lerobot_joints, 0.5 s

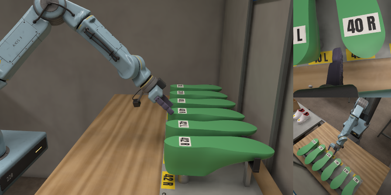R joints -40 38 -27 101 43 1 -21, 679 190 138, 72 3 -70, 4 -100 1, 72. Torso joints 477. Base. Camera 689 -705 433, -10 95 -29, 99 10 0
{"j1.pos": -39.6, "j2.pos": 37.6, "j3.pos": -26.9, "j4.pos": 101.4, "j5.pos": 42.7, "j6.pos": 0.6, "j7.pos": -21.3, "grip.pos": 100, "t1.pos": 477.4, "forward.pos": 0.0, "left.pos": 0.0, "turn_left.pos": 0.0}

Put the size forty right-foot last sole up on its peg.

{"j1.pos": -57.8, "j2.pos": 28.8, "j3.pos": -45.3, "j4.pos": 110.0, "j5.pos": 39.2, "j6.pos": 7.3, "j7.pos": -19.4, "grip.pos": 100, "t1.pos": 477.4, "forward.pos": 0.1, "left.pos": 0.1, "turn_left.pos": 0.0}
